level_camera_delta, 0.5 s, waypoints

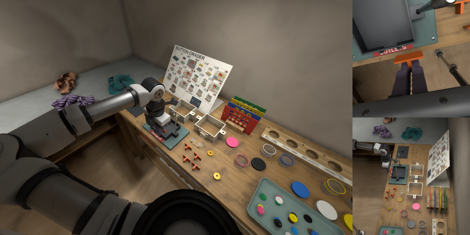R -77 489 373, 1 100 0, 73 -1 -69, 5. Base. Head 10 47. Camera 593, 0 73 68, 100 0 0

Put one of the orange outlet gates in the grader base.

R467529530501500501495 B500500500 E501500
